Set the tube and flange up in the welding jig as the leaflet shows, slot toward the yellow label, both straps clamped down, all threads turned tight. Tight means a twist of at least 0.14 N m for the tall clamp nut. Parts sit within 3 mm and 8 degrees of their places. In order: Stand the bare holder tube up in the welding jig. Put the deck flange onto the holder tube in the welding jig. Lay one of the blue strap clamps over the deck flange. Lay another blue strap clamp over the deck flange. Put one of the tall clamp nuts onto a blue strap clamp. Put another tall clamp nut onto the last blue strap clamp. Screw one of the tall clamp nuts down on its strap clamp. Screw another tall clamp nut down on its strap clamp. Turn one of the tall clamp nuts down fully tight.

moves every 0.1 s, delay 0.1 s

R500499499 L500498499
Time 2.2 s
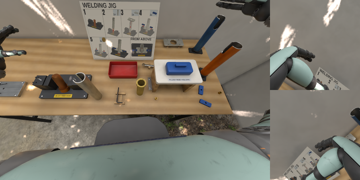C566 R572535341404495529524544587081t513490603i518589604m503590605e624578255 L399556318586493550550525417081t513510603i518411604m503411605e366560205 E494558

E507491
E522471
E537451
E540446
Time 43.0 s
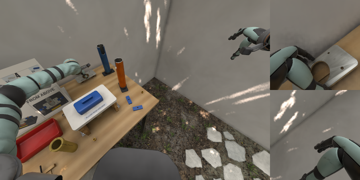C552 R602552343516588545512453587079t513493604i517585606m503585605e624570253 L399628382515598515569501428049t513502604i513419605m505463562e389565288 E505545

Lt500482501i500518501
Li501518501m500500497
Lm500500497
hold
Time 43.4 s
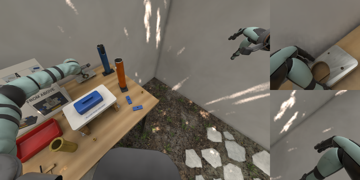C552 R602552343516588545512453587079t513493604i517585606m503585605e624570253 L399628382515598515569501428047t513501605i513420605m505463559e389565288 E505545

Lm500500497
hold
hold
Lm500500498
hold
L501498499
Lm500499499
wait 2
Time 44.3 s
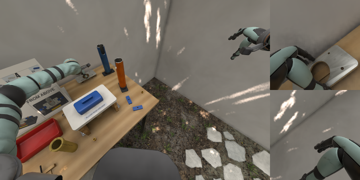C552 R602552343516588545512453587079t513493604i517585606m503585605e624570253 L399628382515598515569501428047t512501605i513420606m505463553e389565289 E505545

L500496499
L501494499500499500500
L501494498500497500500
L502495497500494500500
L502496496500491500500
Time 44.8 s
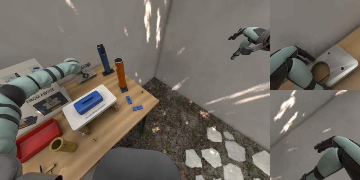C552 R602552343516588545512453587079t513493604i517585606m503585605e624570253 L399626382514598515572500430047t512501605i513420606m505462553e389564289 E505545

L503497496500489500500
L503497496500487500500
L503497496500487500500t502483501
L504498496500487500500
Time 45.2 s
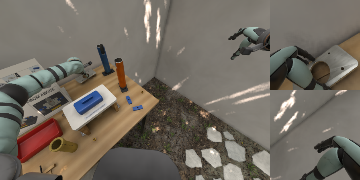C552 R602552343516588545512453587079t513493604i517585606m503585605e624570253 L400626381512598517581500442047t512501605i513420606m505462553e391565290 E505545

L503499496500487500500e510500508
L502499497500490500500
L502500498500493500500
L500501498
